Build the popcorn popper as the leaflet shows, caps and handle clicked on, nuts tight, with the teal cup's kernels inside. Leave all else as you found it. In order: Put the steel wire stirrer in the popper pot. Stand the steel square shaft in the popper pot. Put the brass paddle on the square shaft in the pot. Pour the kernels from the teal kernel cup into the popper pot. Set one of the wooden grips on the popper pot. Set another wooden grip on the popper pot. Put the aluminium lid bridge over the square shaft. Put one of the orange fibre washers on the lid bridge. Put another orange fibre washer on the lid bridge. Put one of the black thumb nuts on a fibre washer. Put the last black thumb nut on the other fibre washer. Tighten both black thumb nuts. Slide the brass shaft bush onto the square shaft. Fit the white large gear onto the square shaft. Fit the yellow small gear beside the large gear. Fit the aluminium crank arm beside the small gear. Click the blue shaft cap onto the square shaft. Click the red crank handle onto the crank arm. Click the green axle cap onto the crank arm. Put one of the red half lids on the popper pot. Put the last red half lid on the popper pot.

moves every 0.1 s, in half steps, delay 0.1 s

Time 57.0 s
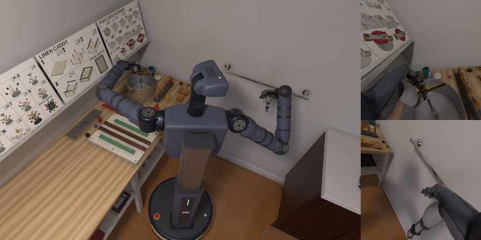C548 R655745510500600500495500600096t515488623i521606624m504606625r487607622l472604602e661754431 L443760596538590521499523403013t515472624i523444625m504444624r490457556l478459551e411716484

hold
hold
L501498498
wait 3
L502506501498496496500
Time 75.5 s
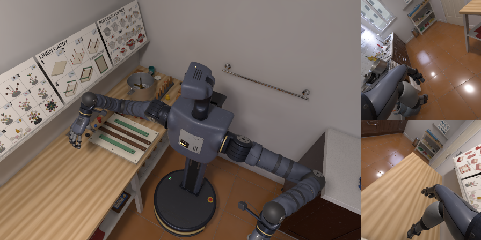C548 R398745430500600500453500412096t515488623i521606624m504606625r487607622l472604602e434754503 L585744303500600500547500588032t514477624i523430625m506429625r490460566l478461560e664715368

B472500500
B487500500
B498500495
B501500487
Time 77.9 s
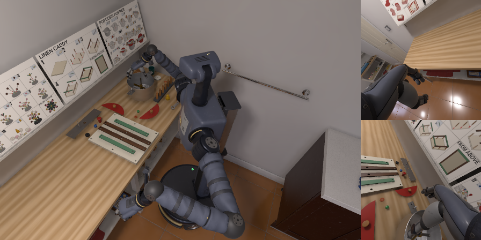C548 R449746562500600500402500483096t515488623i521606624m504606625r487607622l472604602e528754578 L463744337500600500599500516032t514477624i523430625m506429625r490460566l478461560e558715314

B500500474
R499498497 L504500498 B500500483
R498498496 L504500498500498500500
hold
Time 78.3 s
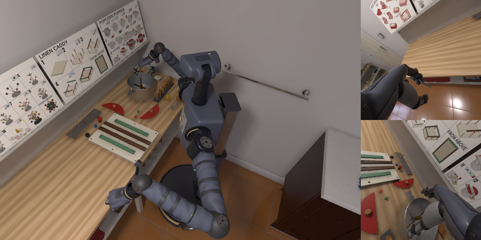C548 R457745569500600500401500490096t515488623i521606624m504606625r487607622l472604602e535754579 L455744343500600500600500510032t514477624i523430625m506429625r490460566l478461560e551715314

hold
hold
L500500500
hold
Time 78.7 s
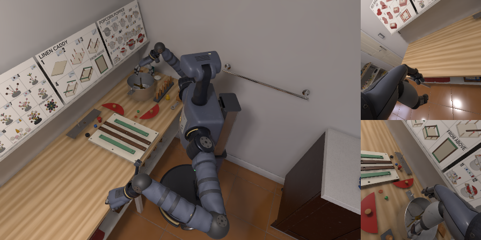C548 R457745569500600500401500489096t515488623i521606624m504606625r487607622l472604602e534754579 L455744343500600500599500510032t514477624i523430625m506429625r490460566l478461560e551715314

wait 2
Ri501500500r500492501l500499501
Ri502500500m501500500r500462496l502480507
Rm502500500r502438471l505448498
Ri502500500m502500500r502449450l507439471
Rr503477452l505461452
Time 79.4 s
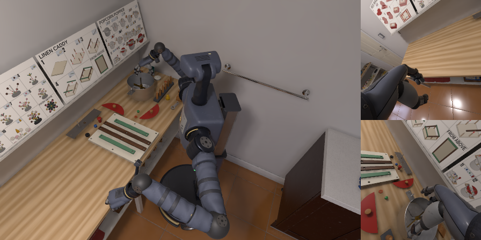C548 R457745569500600500401500489096t515488623i523606624m505606625r488551604l475563606e534754580 L455744343500600500599500510032t514477624i523430625m506429625r490460566l478461560e551715314

Rl502488465
Rr500500492l500501484
Rr500500498l501500497
R500498504500502500500t500508501i500489501m500492500l500501497
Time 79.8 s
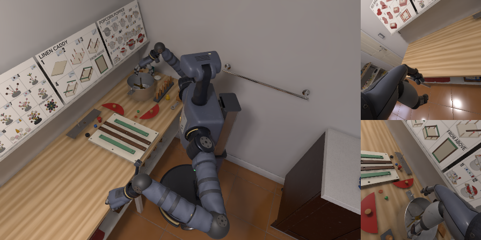C548 R457745569500600500401500489096t515488623i524605624m506606625r490540567l479538562e534754580 L455744343500600500599500510032t514477624i523430625m506429625r490460566l478461560e551715314

R500494512497508501500t500512501i500485501m500488500e507492504
R501492522496514500500t500513501i500487500m500488500e514484508
R503492530493520500500t500512500i500490500m500488500e515484507
R502494539491526499500t500506500i500495500m500489500
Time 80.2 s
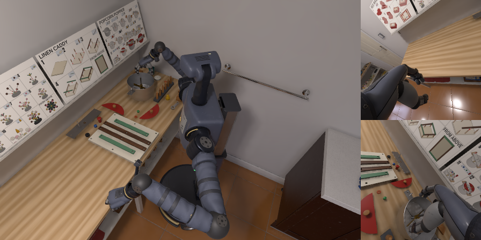C548 R457744572500600498400500497075t515501624i524590625m506593625r490540566l478539560e536752581 L455744343500600500599500510032t514477624i523430625m506429625r490460566l478461560e551715314

R501496548490532501500t500505500i500496500m500495500
R501496552490536501500t500504500
R502496553489536503500t500515500i499493500m500495500r500500498l501500498
R502498553489536503500t500503500i500498500m500498500r500499500l501500500
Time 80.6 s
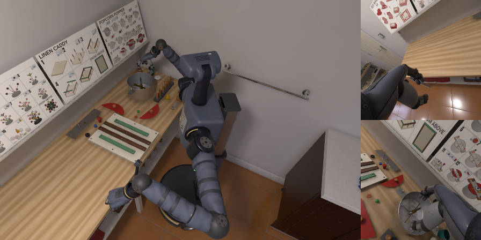C548 R457743582498599490402500521061t515509624i524584625m506586625r490540566l478539560e537752580 L455744343500600500599500510032t514477624i523430625m506429625r490460566l478461560e551715314

R502504553489536503500t500498500i500501500r500500501
R502510553491536504500r500500501l500500501
R504516554491536506500i500502500
R505522553491536506500
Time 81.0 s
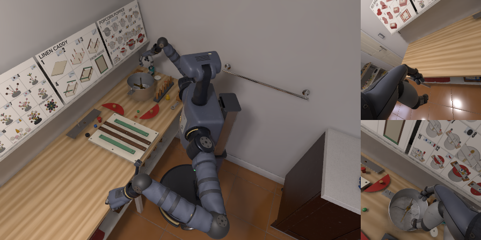C548 R457744593491598483411500546059t515510625i524584625m506584625r490540566l479539560e538755579 L455744343500600500599500510032t514477624i523430625m506429625r490460566l478461560e551715314

R503524551491536506500
R503524551491536506500
R503524551491536506500
R503522551492538509500e509514489
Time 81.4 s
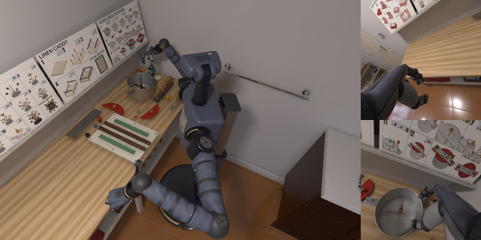C548 R458749603483596480424500565059t515510625i524584625m506584625r490540566l479539560e539758577 L455744343500600500599500510032t514477624i523430625m506429625r490460566l478461560e551715314

R503522551494538510500
R505524550495536509500
R505524550494536510500
R503524551495536511500
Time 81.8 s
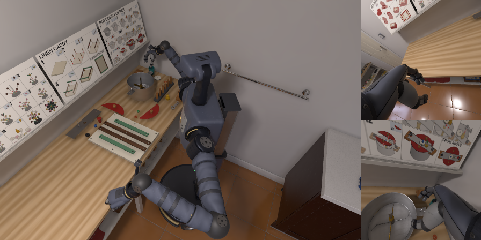C548 R458754616470593481448500585059t515510625i524584625m506584625r490540566l479539560e540762574 L455744343500600500599500510032t514477624i523430625m506429625r490460566l478461560e551715314

R503524551496536510500e491522485
R505524550496536510500e486522484
R505524550497536512500
R503524549498536511500
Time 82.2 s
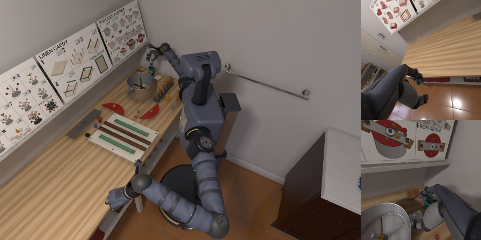C548 R459759625459590487469500595059t515510625i524584625m506584625r490540566l479539560e538765572 L455744343500600500599500510032t514477624i523430625m506429625r490460566l478461560e551715314

R503522549498536511500
R503522549500538512500
R503524549502538513500
R503526549502536513500
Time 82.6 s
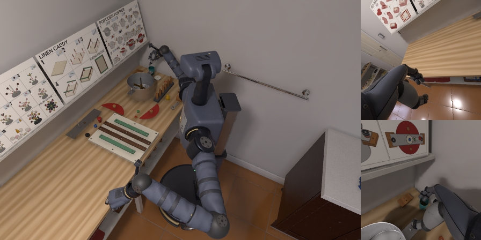C548 R459764638448586500499500600059t515510625i524584625m506584625r490540566l479539560e534769569 L455744343500600500599500510032t514477624i523430625m506429625r490460566l478461560e551715314

R503526549503536511500
R502532546503536511500
R502542546503536511500e481512488
R503552542504532509500e482514487
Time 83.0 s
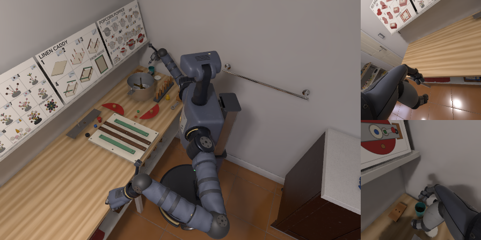C548 R459770649443581515525500597059t515510625i524584625m506584625r490540566l479539560e530772567 L455744343500600500599500510032t514477624i523430625m506429625r490460566l478461560e551715314

R503558537505528508500e482518484
R500562526503522507500e484518483
R499556516502514504500
R502542508501508503500
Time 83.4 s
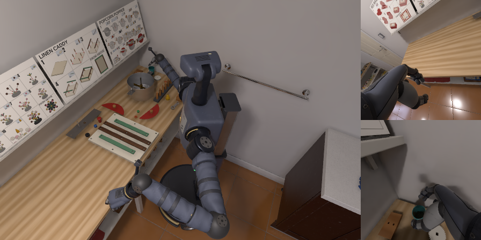C548 R460781656443577526542500591059t515510625i524584625m506584625r490540566l479539560e527774564 L455744343500600500599500510032t514477624i523430625m506429625r490460566l478461560e551715314

R501530503
R500516500
R500506500
hold
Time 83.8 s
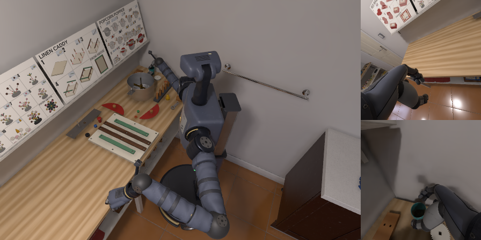C548 R460788657442577529545500589059t515510625i524584625m506584625r490540566l479539560e526776562 L455744343500600500599500510032t514477624i523430625m506429625r490460566l478461560e551715314

hold
hold
R500508507
R498518515
R497530517
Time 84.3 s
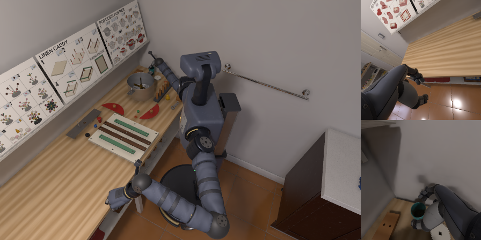C548 R460790658443577529545500589059t515510625i524584625m506584625r490540566l479539560e526776562 L455744343500600500599500510032t514477624i523430625m506429625r490460566l478461560e551715314

R496538514
R499540509
R502536504502500501500
R501528503m500502500
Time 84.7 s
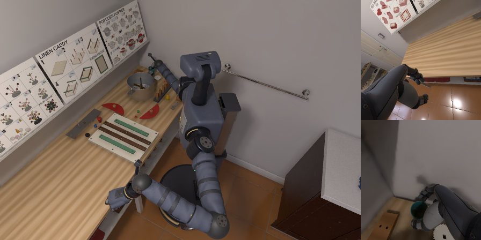C548 R459797660443577529545500589059t515510625i524584625m506582625r490540566l479539560e525777561 L455744343500600500599500510032t514477624i523430625m506429625r490460566l478461560e551715314

R501520503m500503500
hold
R503506502m500504500
hold
